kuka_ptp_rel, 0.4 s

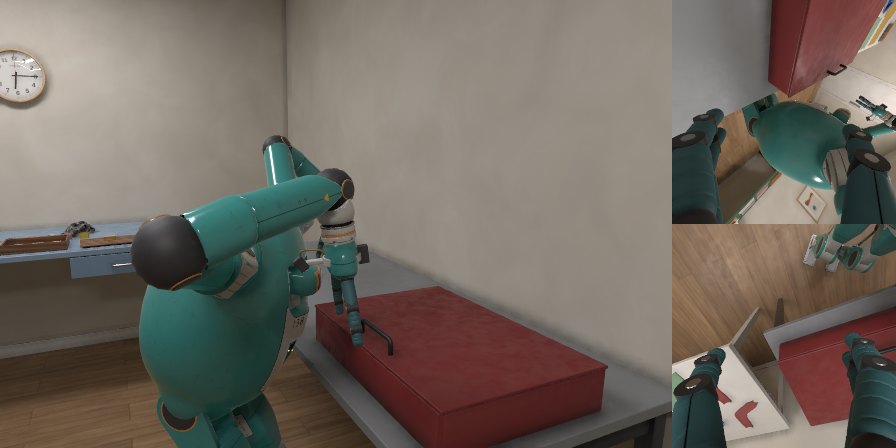R joints 63 106 -13 139 118 -91 -46, 309 -284 280, 13 5 -99, -30 95 1, 126, tips 0 -75 145, 12 74 147, -12 74 147. L joints 65 146 -103 106 -12 91 -118, 120 469 235, 6 -81 -59, 46 -50 73, 126, tips 0 75 146, 12 -74 147, -12 -74 147. Torso joints 441. Base. Camera 432 -1102 608, -18 97 -18, 98 18 0

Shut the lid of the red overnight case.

END
